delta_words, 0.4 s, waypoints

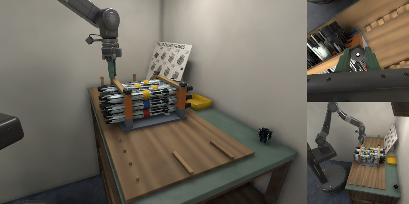R -181 173 761, 1 100 0, 0 0 100, 31. Base. Camera 343, 0 37 93, 100 -1 0

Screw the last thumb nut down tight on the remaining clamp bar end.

R right 1 down 2 cw 51 close 10
